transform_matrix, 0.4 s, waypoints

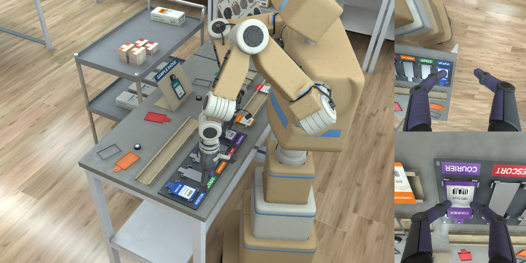R 265 -130 37, 12 -5 -99, 41 91 0, 36, tips 0 -25 146, 0 27 147. L 324 334 225, 0 0 -100, 22 98 0, 53, tips 0 35 146, 0 -35 147. Base. Camera 292 1203 1204, 6 -75 -66, -100 -7 0
right matrix: -0.902 0.414 0.119 0.265 0.411 0.910 -0.054 -0.130 -0.131 0.000 -0.991 0.037; gripper: 0.036; thumb: 0.000 -0.025 0.146; index: 0.000 0.027 0.147
left matrix: -0.976 0.216 0.002 0.324 0.216 0.976 -0.001 0.334 -0.002 0.000 -1.000 0.225; gripper: 0.053; thumb: 0.000 0.035 0.146; index: 0.000 -0.035 0.147
base: 0.000 0.000 0.000

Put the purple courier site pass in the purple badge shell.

right matrix: -0.902 0.414 0.119 0.266 0.411 0.910 -0.053 -0.130 -0.130 0.001 -0.992 0.038; gripper: 0.039; thumb: 0.000 -0.029 0.146; index: 0.000 0.029 0.147
left matrix: -0.976 0.216 0.002 0.324 0.216 0.976 0.000 0.333 -0.002 0.001 -1.000 0.225
